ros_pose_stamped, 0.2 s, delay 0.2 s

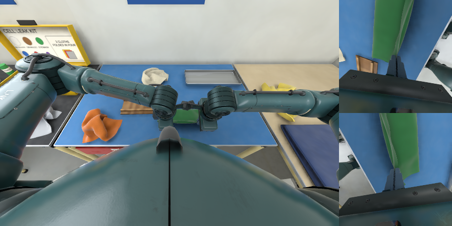R 356 -131 856, 29 0 -96, 96 -1 29, 2. L 359 11 857, 29 -1 -96, -96 0 -29, 2. Base. Head 0 54. Camera 102 0 1274, 58 0 -81, 0 -100 0
right_pose: {position: {x: 0.3564, y: -0.1312, z: 0.8563}, orientation: {x: 0.702, y: 0.697, z: 0.105, w: 0.103}}
right_gripper: {position: 0.0019}
left_pose: {position: {x: 0.3591, y: 0.0112, z: 0.8566}, orientation: {x: -0.699, y: 0.700, z: -0.107, w: 0.101}}
left_gripper: {position: 0.0018}
base: {forward: 0.0000, left: 0.0000, turn_left: 0.000}
head: {pan: 0.000, tilt: 0.948}

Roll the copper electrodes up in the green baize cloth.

right_pose: {position: {x: 0.3461, y: -0.1304, z: 0.8299}, orientation: {x: 0.701, y: 0.696, z: 0.110, w: 0.108}}
right_gripper: {position: 0.0000}
left_pose: {position: {x: 0.3482, y: 0.0116, z: 0.8309}, orientation: {x: -0.699, y: 0.699, z: -0.110, w: 0.105}}
left_gripper: {position: 0.0000}
